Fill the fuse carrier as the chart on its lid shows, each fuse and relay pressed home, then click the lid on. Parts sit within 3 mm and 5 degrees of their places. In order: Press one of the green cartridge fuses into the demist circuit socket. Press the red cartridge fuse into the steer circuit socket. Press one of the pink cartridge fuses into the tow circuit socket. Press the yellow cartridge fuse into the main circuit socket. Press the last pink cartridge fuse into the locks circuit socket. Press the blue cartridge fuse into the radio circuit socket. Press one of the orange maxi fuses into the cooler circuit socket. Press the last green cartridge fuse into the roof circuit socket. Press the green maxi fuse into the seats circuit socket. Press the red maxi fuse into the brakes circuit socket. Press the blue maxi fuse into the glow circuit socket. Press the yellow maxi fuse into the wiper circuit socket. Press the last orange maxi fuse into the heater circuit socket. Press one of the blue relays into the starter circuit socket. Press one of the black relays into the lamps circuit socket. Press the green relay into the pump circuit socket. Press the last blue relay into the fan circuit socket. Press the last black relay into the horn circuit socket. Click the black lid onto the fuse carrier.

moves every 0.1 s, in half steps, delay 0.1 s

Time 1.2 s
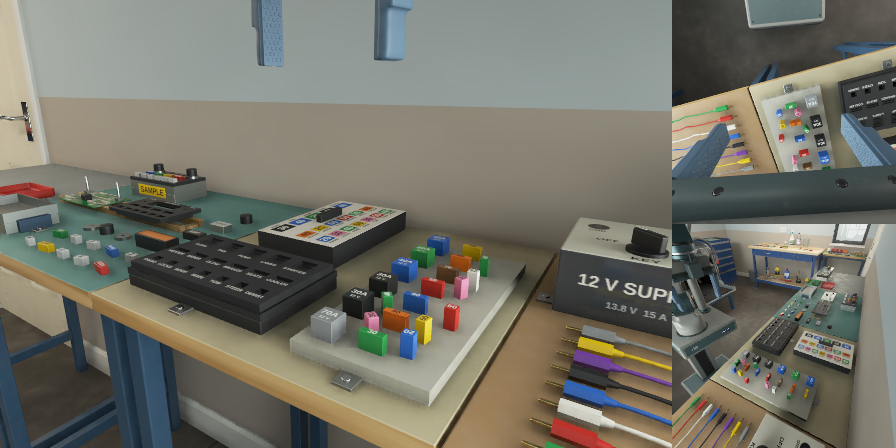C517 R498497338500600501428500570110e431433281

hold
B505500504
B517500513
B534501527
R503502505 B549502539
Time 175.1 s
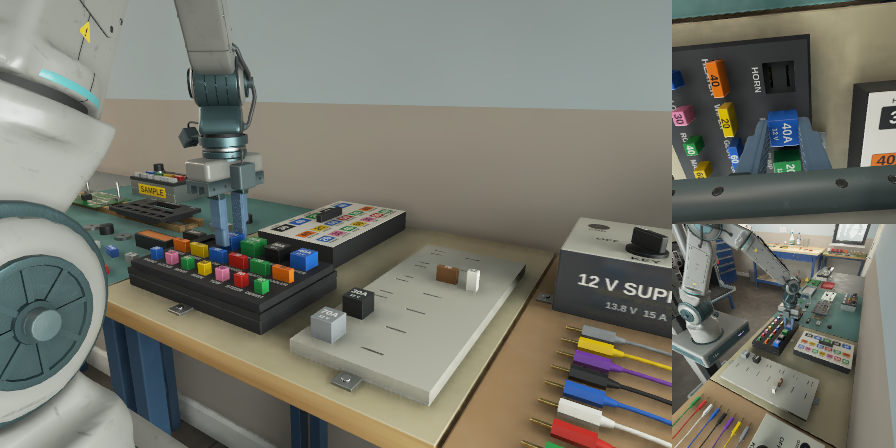C517 R460558418501600501556499583026e464445350

R502540499
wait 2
R502522499
R500508500500500500500
R500502500
R500498500
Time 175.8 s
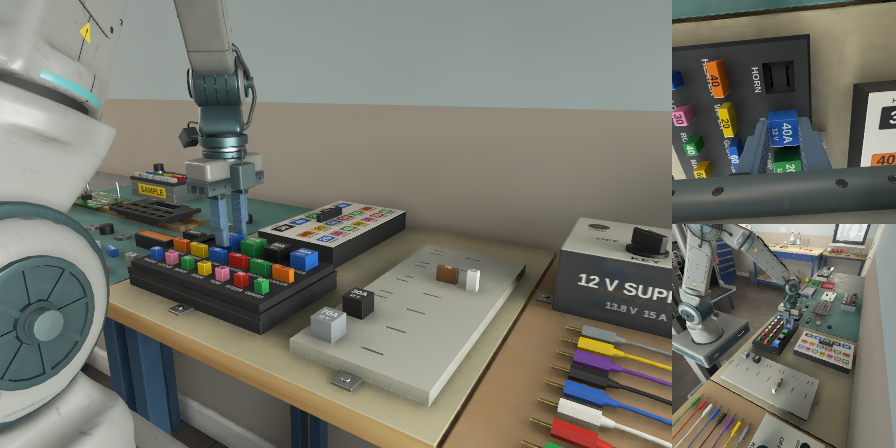C517 R460558418501600501556499583026e464445349

hold
hold
R500498500500500500510
hold
hold
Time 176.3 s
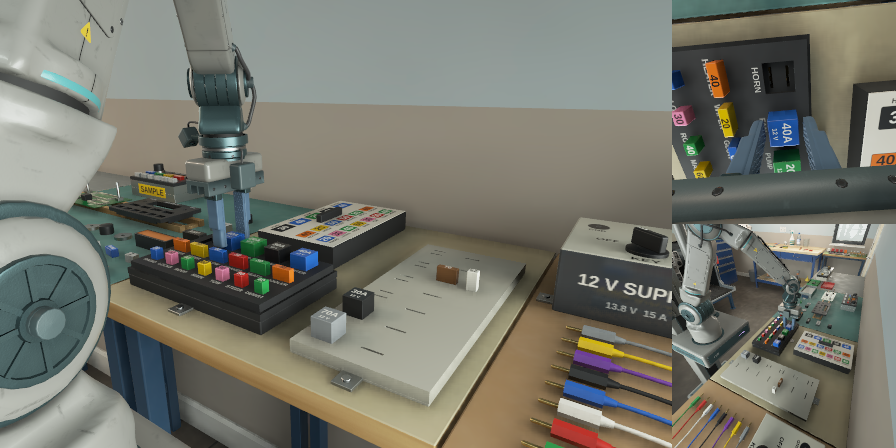C517 R460558418501600501556499583036e464444349

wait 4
R500502500
R502502499
R502502499
hold
hold
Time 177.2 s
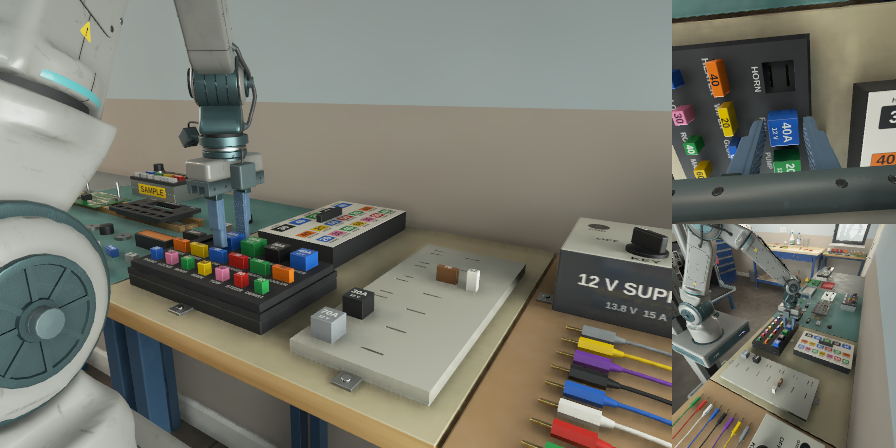C517 R460558418501600501556499583036e464444349

R502468499
R508436493
R529420474
R552432451
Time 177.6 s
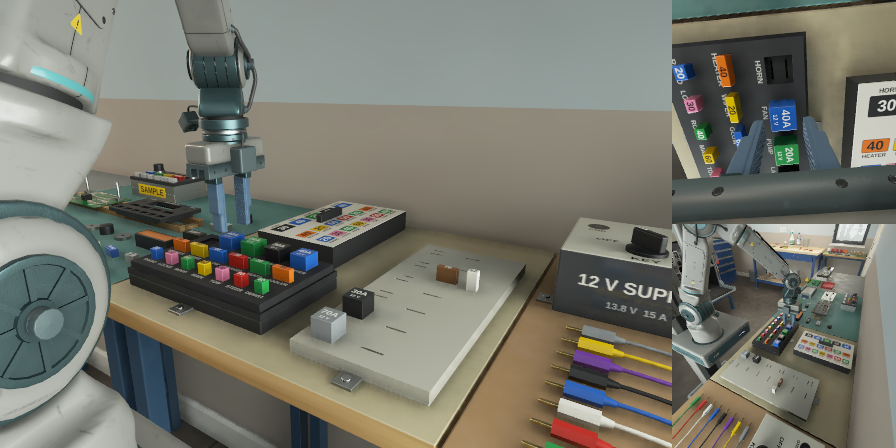C517 R462548416501600501556499583036e463441342

R571454435
R579476425
R584496422
R586508421498500501500
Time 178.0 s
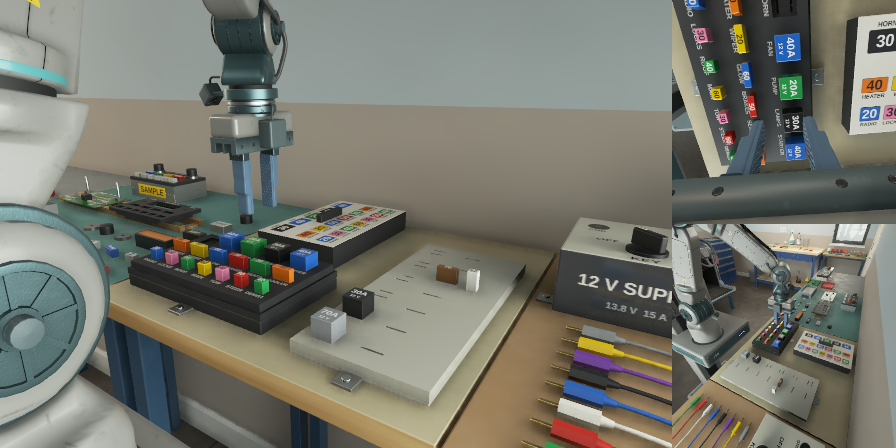C517 R477542402501600501556498583036e461436329

R584516422
R582524423
R582530426
R580536427
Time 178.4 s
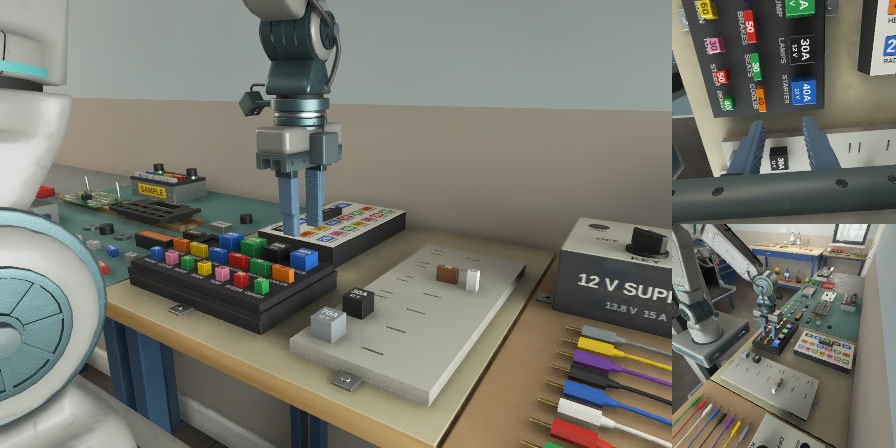C517 R494546386500600501556499583036e462435323

R571540435
R558542445
R539538463
R523530480
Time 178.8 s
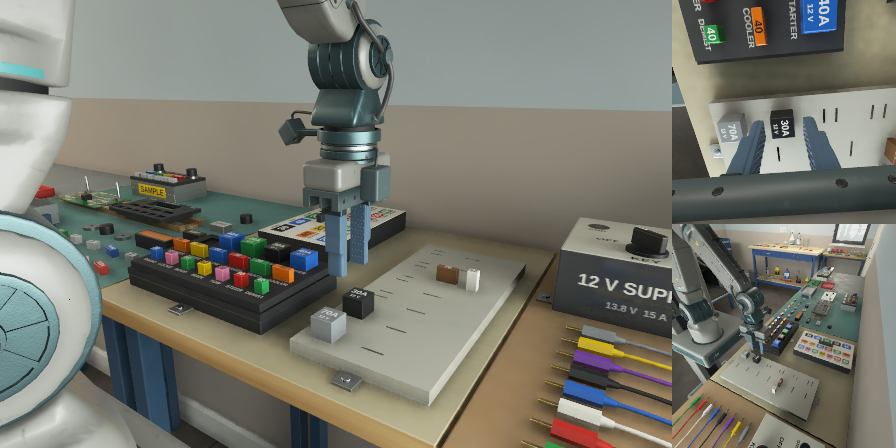C517 R506554375501600501556499583036e467436324

R509518492
hold
R502502499
hold
hold
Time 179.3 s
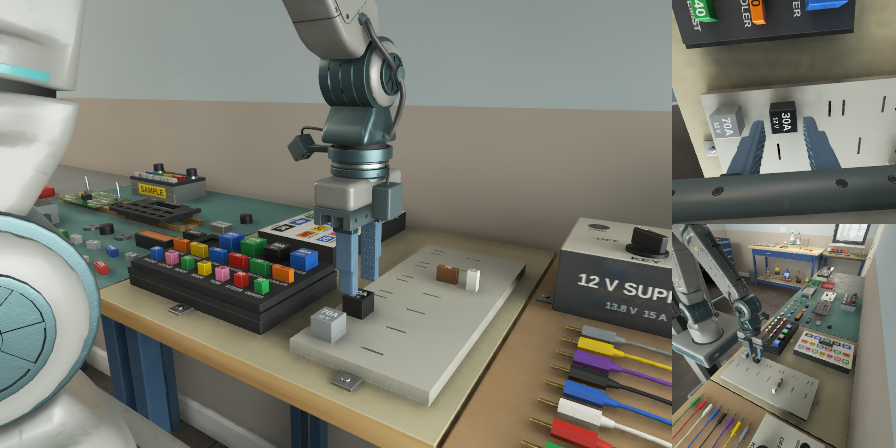C517 R507557374501600500556499583036e468437325

hold
R498514501
R497528499
R497530499e523508512
R500520500
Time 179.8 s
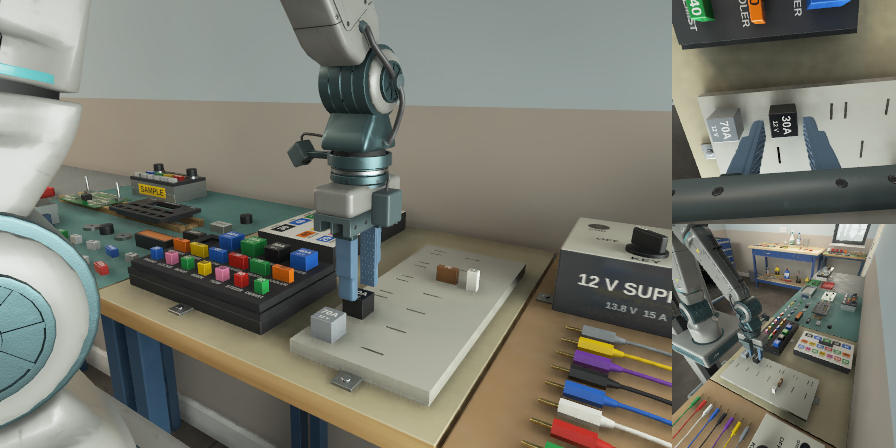C517 R507560374501600500556499583036e471437327

R500510500
hold
hold
hold
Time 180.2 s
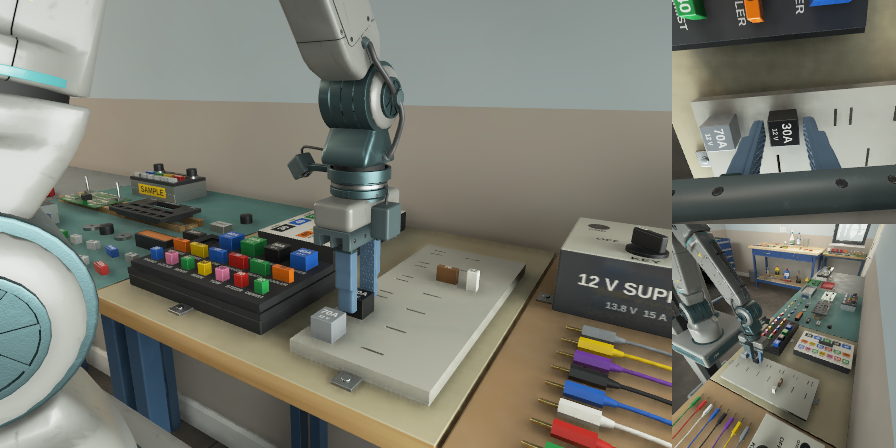C517 R507562374501600500556499583036e472438327

hold
hold
hold
R500498500
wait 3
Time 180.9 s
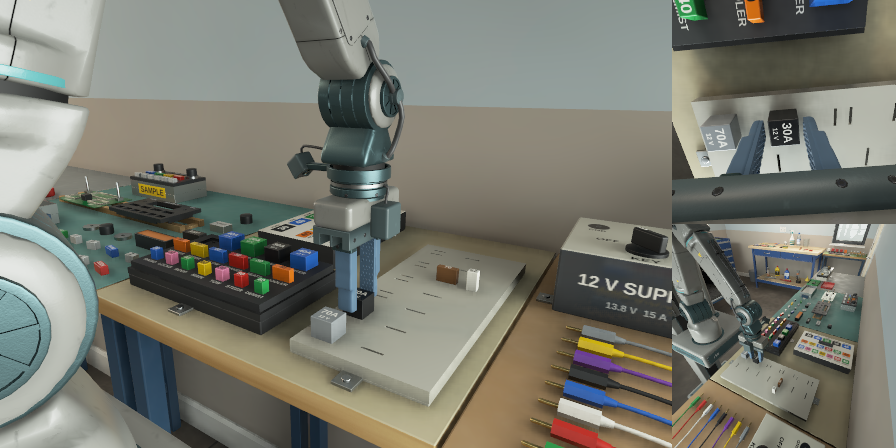C517 R507562374501600500556499583036e472438327

R500500500498500501463
R500502500
hold
hold
